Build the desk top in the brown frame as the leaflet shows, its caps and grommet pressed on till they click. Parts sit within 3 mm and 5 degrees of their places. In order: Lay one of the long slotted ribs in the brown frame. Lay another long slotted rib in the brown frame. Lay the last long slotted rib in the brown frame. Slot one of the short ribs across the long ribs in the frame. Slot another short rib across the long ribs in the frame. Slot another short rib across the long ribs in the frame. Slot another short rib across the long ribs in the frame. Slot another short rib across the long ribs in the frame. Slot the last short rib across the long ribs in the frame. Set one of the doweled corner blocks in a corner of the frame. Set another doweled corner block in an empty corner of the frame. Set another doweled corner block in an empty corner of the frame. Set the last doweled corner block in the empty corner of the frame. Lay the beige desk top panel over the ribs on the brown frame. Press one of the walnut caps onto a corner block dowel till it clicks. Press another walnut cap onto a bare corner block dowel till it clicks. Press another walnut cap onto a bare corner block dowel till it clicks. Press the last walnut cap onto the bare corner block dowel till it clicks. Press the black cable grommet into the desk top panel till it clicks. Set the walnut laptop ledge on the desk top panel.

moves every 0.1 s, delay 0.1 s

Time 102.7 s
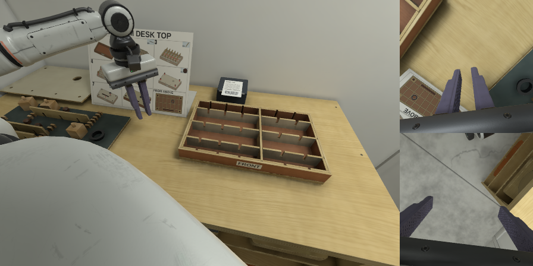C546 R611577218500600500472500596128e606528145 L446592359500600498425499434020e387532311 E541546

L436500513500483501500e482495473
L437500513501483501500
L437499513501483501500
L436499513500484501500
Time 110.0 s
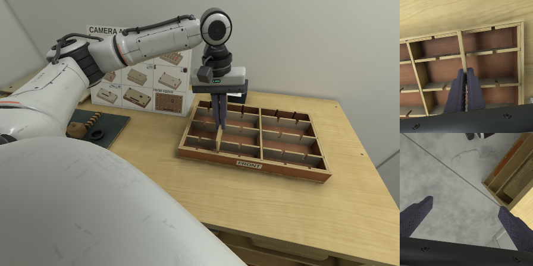C546 R611576218500600500472500596128e606528145 L514593345512599491403514520005e433542340 E541546

L500502501500499502500
L502502501501499504500
L503502502501499504500
L502503502501500502500
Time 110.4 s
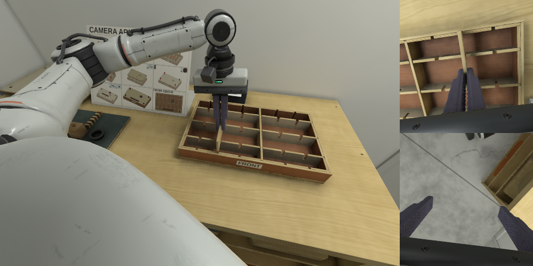C546 R611576218500600500472500596128e606528145 L515594346508599492402509520005e436542341 E541546

L501503502502500499500
L501503501502499498500
L501502501501499498500
L500502502501500498500
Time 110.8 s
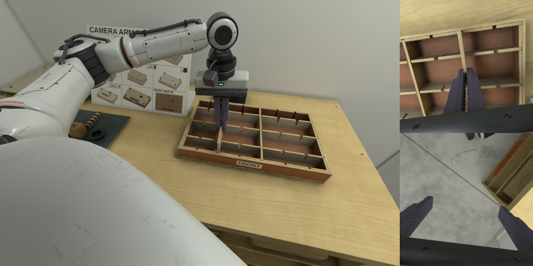C546 R611576218500600500472500596128e606528145 L515595346509599494402510520005e435542341 E541546

L499502502501501498500
L498501502501501498500
L498501502500501499500
L497501502501502500500
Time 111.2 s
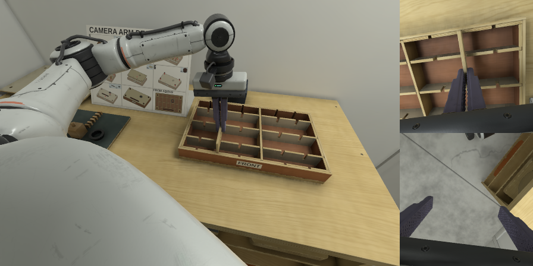C546 R611576218500600500472500596128e606528145 L514596346510599495403511521005e434542341 E541546

L498501502501501502500
L499502501502500504500
L500504500502500505500
L500505500502500505500
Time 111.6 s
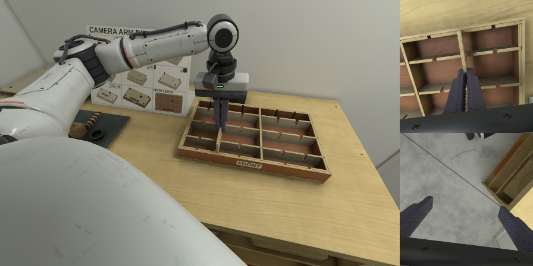C546 R611576218500600500472500596128e606528145 L515596346506600497402507521005e437542341 E541546

L500505500501500504500
L500505500500500504500
L500506500500500504500
L500506499
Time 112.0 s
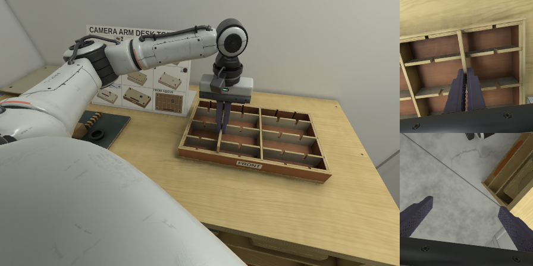C546 R611576218500600500472500596128e606528145 L515599345499600497402500521005e441543341 E541546

L500505498
L500504499501500500500
L500503501
L500504502
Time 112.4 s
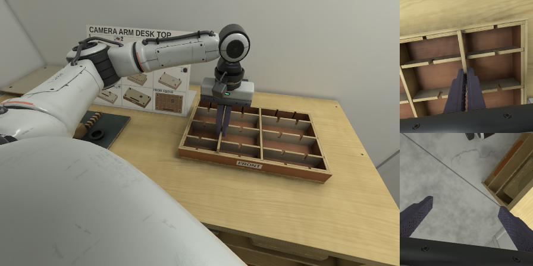C546 R611576218500600500472500596128e606528145 L515601345499600498402500521005e441543341 E541546

L500505501
L500505501
L500505500
L500506500
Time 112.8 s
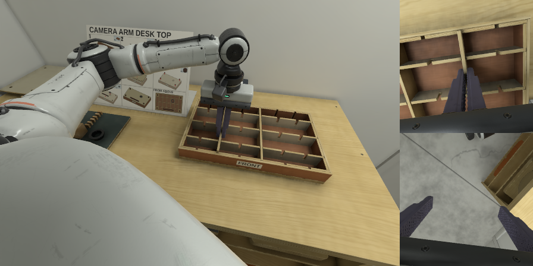C546 R611576218500600500472500596128e606528145 L515603345499600499402499521005e441544341 E541546

L500506500
L500506500
L500505500
hold
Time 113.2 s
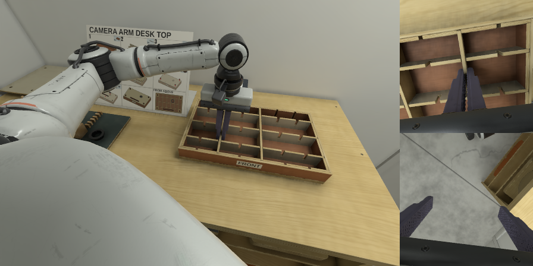C546 R611576218500600500472500596128e606528145 L515605346500600500402500521005e441545341 E541546

hold
L500500500500500500500
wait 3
L500500500500500500515
hold
hold
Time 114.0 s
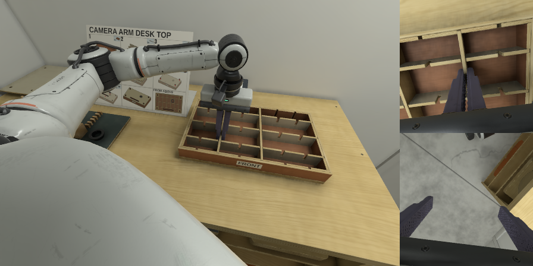C546 R611576218500600500472500596128e606528145 L515605345500600500402500521005e441545341 E541546

hold
hold
hold
L500499500
L500492500499500500500
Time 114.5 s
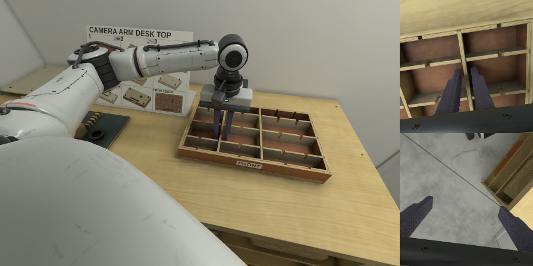C546 R611576218500600500472500596128e606528145 L515605345499600500402500521020e441545341 E541546

L499482500
L494473500499499500500
L485470501500496501500
L466480503500491500500
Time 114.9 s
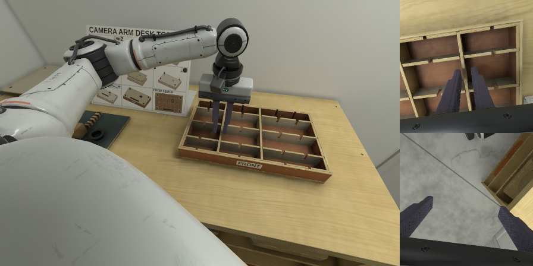C546 R611576218500600500472500596128e606528145 L512594346499600499402499518020e438541341 E541546

L448493504500486500500
L438499505500483500500
L436499505500483501500
L436500505499483501500
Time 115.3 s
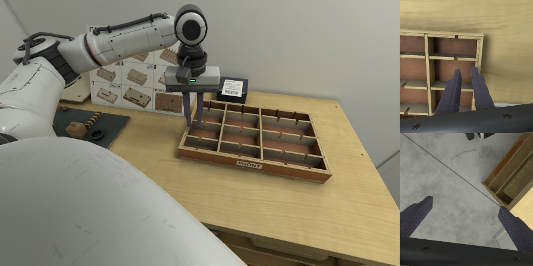C546 R611576218500600500472500596128e606528145 L486592348500600499400500495020e414539334 E541546

L436500505499483501500
L436499505500483501500
L436499505500483501500
L436499505500483501500
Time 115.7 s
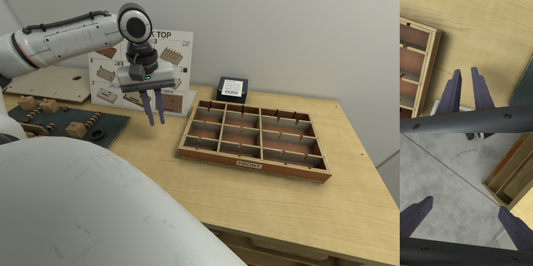C546 R611576218500600500472500596128e606528145 L458592350500600499405500469020e392534317 E541546

L436500505500483501500e467492457
L436500505500483501500
L437499505500483500500
L436499505500483501500
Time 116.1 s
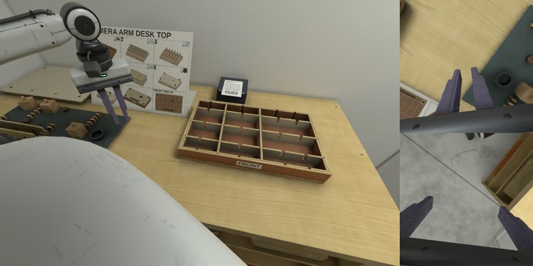C546 R611577218500600500472500596128e606528145 L430592352500600499417500445020e379531297 E541546

L436500505500483501500
L436500505500483501500
L436499506500483501500e494499480
L437499506500483501500
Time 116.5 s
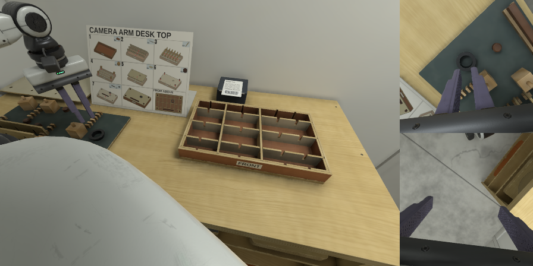C546 R611577218500600500472500596128e606528145 L401592354500600498434499425020e375529285 E541546

L437499505500483501500
L436499505500483501500
L436500506501483501500
L437500506501484502500
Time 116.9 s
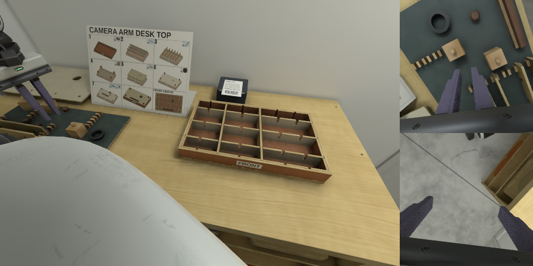C546 R611576218500600500472500596128e606528145 L373591356501600499456499410020e374528282 E541546

L438500506500484502500
L444502505500485501500
L454505505501487501500
L473511504501492501500
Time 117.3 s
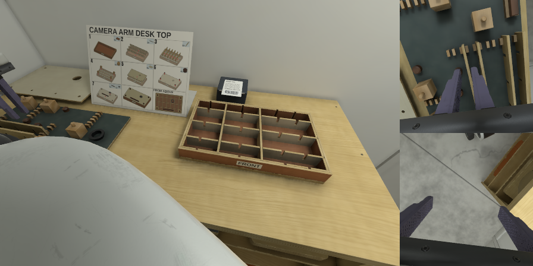C546 R611576218500600500472500596128e606528145 L348592358501600499477499403020e376528289 E541546

L490516503
L498511502
hold
L501500501
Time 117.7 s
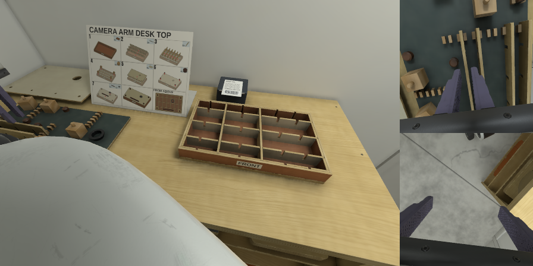C546 R611576218500600500472500596128e606528145 L345597358500600499480499402020e377530291 E541546

hold
hold
hold
L500506500
L500512499500500501500
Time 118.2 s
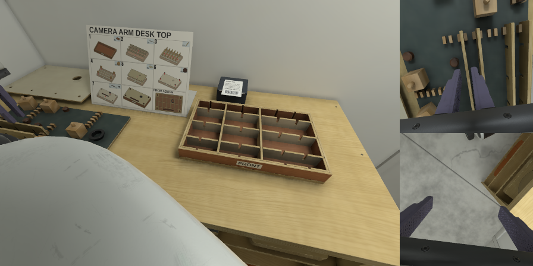C546 R611576218500600500472500596128e606528145 L345597359500600499479499402020e377530291 E541546

L500516499
L500517499
L500516500
L500513500
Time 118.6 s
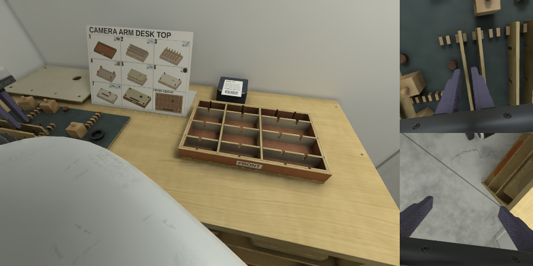C546 R611576218500600500472500596128e606528145 L345604358499600499480499402020e376532290 E541546

L500507500
hold
hold
L500500500501500500480
